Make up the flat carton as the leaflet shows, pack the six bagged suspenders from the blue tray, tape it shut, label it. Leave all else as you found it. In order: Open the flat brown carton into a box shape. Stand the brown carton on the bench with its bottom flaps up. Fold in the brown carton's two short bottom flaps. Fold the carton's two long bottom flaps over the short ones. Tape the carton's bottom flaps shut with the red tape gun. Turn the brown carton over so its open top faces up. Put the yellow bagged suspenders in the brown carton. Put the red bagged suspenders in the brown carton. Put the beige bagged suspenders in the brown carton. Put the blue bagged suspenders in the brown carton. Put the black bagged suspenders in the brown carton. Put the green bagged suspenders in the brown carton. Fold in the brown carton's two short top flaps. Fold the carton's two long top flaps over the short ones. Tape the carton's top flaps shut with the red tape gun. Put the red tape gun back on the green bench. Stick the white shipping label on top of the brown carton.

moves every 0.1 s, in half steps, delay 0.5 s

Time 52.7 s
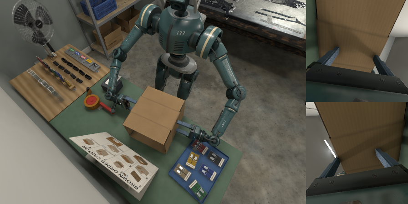C559 R470710366589496455503600497108e435684458 L531715336410505544495400503104e614682370

R511514497501500499500 L477502514
R511506497501498496490 L478502512
L479502511
hold
R515514495501500496480 L482504511
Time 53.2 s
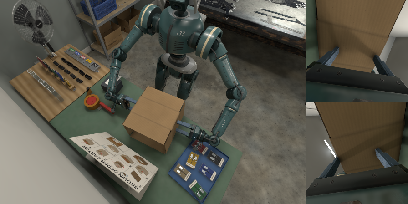C559 R470710366589495455504600497108e435684458 L531715336410505544495400503104e614682370

R515518495501500496474
R518528495501500499500
R522538493503500500478
R522546493504500501500
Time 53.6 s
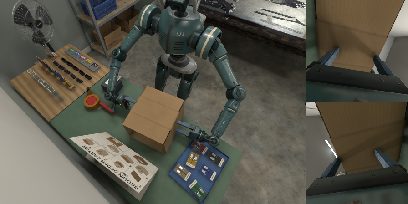C559 R469709366589494455505600496102e435684459 L531714336410504544496400502105e614682370

R522552493504500501478 L481506509
R522556493506500503500
R524560492
R527560492507500507500
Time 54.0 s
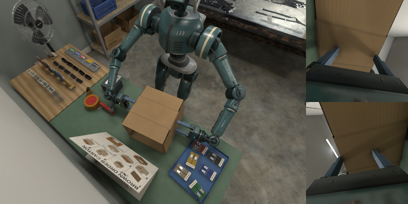C559 R468708367589493455506600495088e434684459 L531714336410504544497400502105e614682370

R497506492501500499510 L498506493501500499500
R495506493
R498502493499500499495
R504500501499500501500
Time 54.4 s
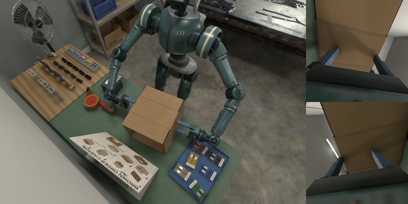C559 R468707367589492455506600495087e435684458 L531714336410504543497400502105e614683370

L500496503
hold
hold
R501506501
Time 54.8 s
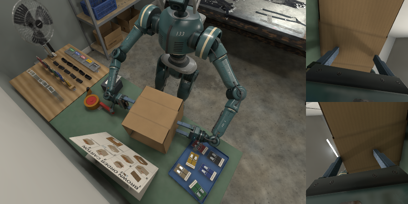C559 R468708366589492455507600496097e435684458 L531716335410506543495400503105e615682370

R503506500500500500508 L497500500500500503500
R506506500 L499502501503500506500
R510504501501500499509 L499502501503502508500
R513500501500500497500 L500502503503502508500
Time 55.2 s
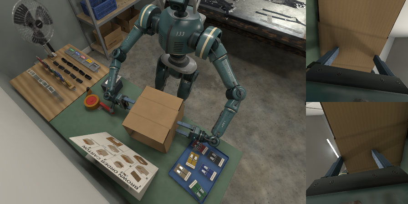C559 R468707366589492455507600495087e435684458 L531715335410505543496400502106e614682370

R514500499500500497503 L500500503503502508500
R515500498498500496500 L500500503505502510500
R515502498 L497502503505502510500
hold
hold
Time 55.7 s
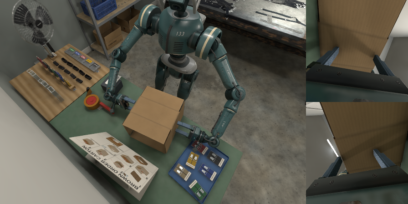C559 R469708366589492455507600496096e435684459 L531716335410502544498400501106e613683370

hold
R510508501500498497489
R511516500500498497479
R511520500
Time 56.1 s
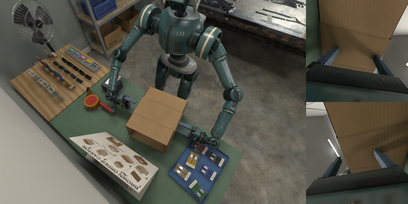C559 R470707366588490454508600495098e435685459 L532716335410498544502400499106e611685370

R510518498500498497481
R510518498
R508516500500498497487
R510522498
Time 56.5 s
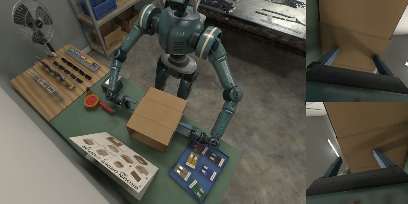C559 R470708366588491454508600495090e435685459 L533716335411497545503400499105e611685370

R510518498
R511520497502500504500
R513522495506500511500 L490500505500500500500
R515522495509500514500 L487500505500500497500
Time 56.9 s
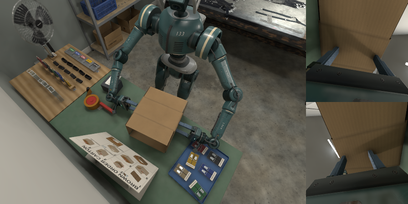C559 R471712366589490455508600495061e438686457 L532716335411496545503400499105e611685370

R517520494508500512500 L487500505498502496500
R515518495505500510500
L492502503
hold
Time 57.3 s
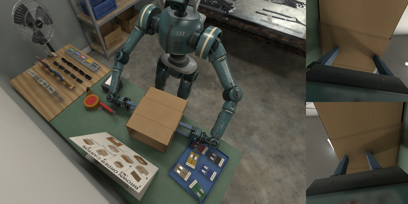C559 R470714366589491455508600495053e439687456 L533716335411496545503400499105e611685370

hold
hold
hold
R515510498
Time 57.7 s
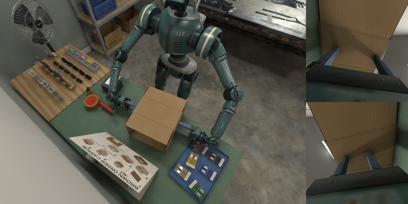C559 R471715365589499454500600499054e437685458 L532716335411499545501400500105e612684370

R514498497 L490490505
R514478497 L492472503
R513458501501500499500 L486456506501502501500
R505444510500502497500 L478446509500504503500
R495446526499508499500 L462448514500510503500
R485452540497514497500 L447454516500516503500
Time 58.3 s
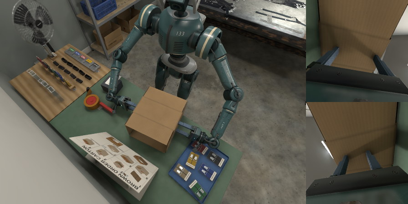C559 R471715365589499454500600499054e436685458 L532716335411499545501400500105e612684370

R477466555498518496500 L436468523502522504500
R470480562498520496500 L429482524503524503500
R477490552499516499500 L441492520501520501500
R490496526499508499500 L467498513
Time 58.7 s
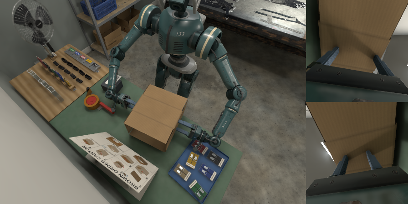C559 R471709366588501453499600501055e431683462 L531709335411500546500400500105e615681370

hold
hold
hold
hold
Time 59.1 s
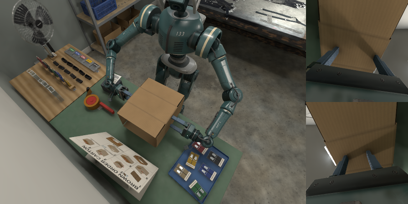C559 R465702377581501442499600501055e422681481 L520702338418500558500400500105e606682365

hold
B501501500
B502502500
B504503500
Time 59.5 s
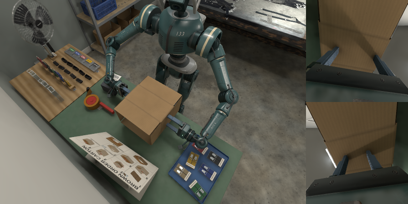C559 R463702381579501439499600501055e421681487 L517702339421500561500400500106e602682364

B505504501
B506505501
B506505501
B507506501
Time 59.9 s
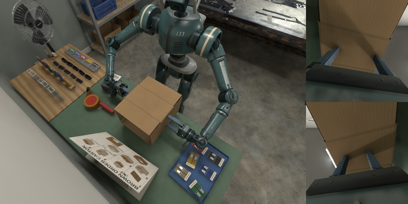C559 R463702380579501439499600500055e421681486 L517702339421500561500400500106e602682364

B508506501
B508507501
B508507501
B508507501
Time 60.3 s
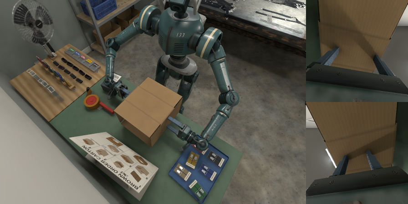C559 R463702378579501439499600500055e421681484 L517702337421500561500400500106e602682362

B508506501
B508506501
B507505501
B506505501
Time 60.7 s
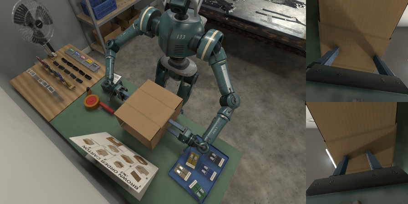C559 R463702374579501439499600500055e422681479 L518702332420500561500400500106e603682358

B505504501
B504503501
B503502500
hold
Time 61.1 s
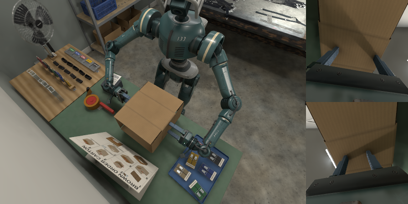C559 R464702369579501439499600500055e422681475 L518702328420500560500400500106e603682354

B501501500
B502502501
hold
hold
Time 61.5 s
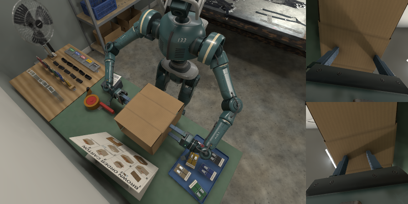C559 R464702366580501439499600500055e422681471 L519702325420500560500400500106e604682351

hold
hold
hold
R507496498501500496500 L496498504504500501500
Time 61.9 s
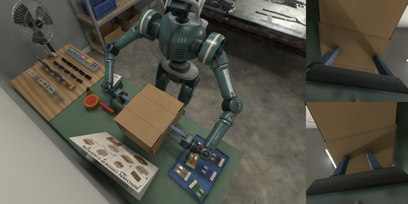C559 R464702365580501440499600500055e422681470 L519702324420500560500400500106e604682350

R510492498511500488500 L497494506514500494500
R514488497523498481500 L498490509525500485500
R515482495527498476500 L498484509529500480500
R514478497529498475500 L496480507530502479500
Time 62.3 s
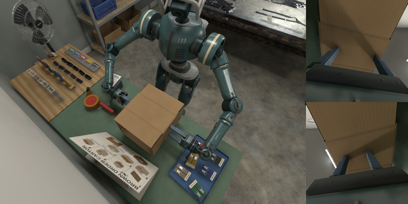C559 R464702365580501440499600500055e422681470 L519702324420500560500400500106e604682350

R514474497529500475500 L493476507532502480500
R511468497529500475500 L493472507532500480500
R511468497529500475500 L492470509532500480500
R511468497529498475500 L492470509532500480500
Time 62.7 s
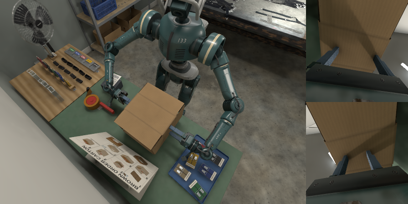C559 R465701365580501439505599509056e421680470 L519701324420499560494401491106e605681350

R513472495529500475500 L490476507532500480500
R513478495529500475500 L490480507532500480500
R511484497529500475500 L492486509532500480500
R511488497529500475500 L492490509532500480500
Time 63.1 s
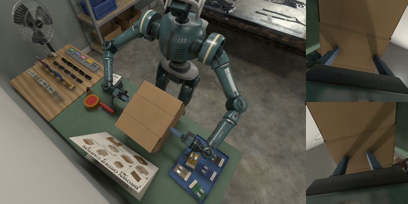C559 R466696365580501439523592532056e419676470 L520696324420500559476408468106e608678349

R510490495529500475500 L490494507532500480500
R510492495529500475500 L490494507532500480500
R510496495529500475500 L492498509530500479500
R513500495529502475500 L492502509530500479500
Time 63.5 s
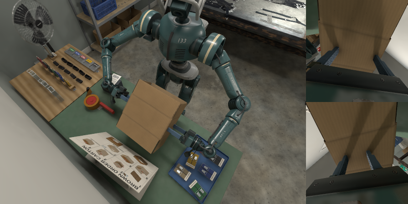C559 R466692365580502440535580549055e417672471 L520692324419500559464420451106e610675348

R513508495530502476500 L493510507532500480500
R510512495530500476500 L490514507532500480500
R510512495530500476500 L490516507530500479500
R510514495530502476500 L490516507530500479500
